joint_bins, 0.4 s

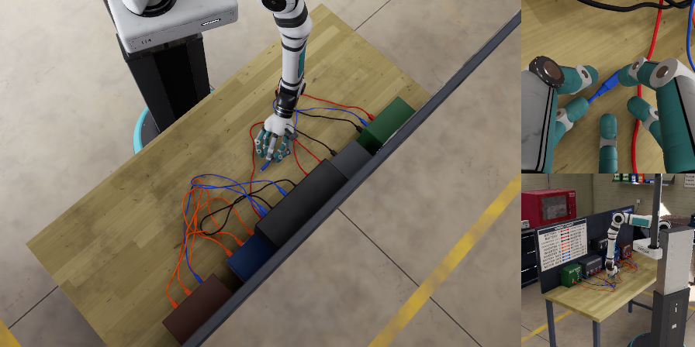R joints -51 74 101 96 -47 102, 468 214 37, 55 -47 -68, -78 -58 -23, 42, tips 0 -29 147, 27 -9 146, 16 22 147, -18 24 147, -27 -9 146. Torso joints 932. Base. Camera 894 -44 1351, -27 15 -95, 37 93 4

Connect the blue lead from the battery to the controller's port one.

137 124 131 120 129 127 67 128 128 128 128 128 128 128 128 128 128 128 128 128 128 128 128 128 128 128
